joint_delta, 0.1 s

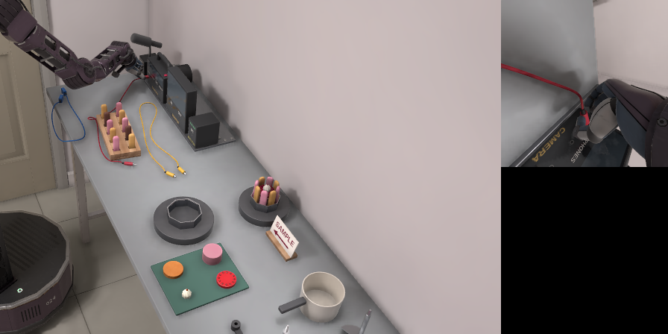R joints 31 21 -30 66 25 -48 -64, 607 -216 44, 46 -53 -72, 43 84 -34, 11, tips 14 23 90, 14 56 91, 5 36 62, -9 34 55, -18 33 52. Torso joints 833. Base. Camera -884 -1508 1295, 68 35 -64, 54 -84 11

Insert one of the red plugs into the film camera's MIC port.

R492499500513491495509501t500500500i500500500m500500500r500500499l500500499 B500500500
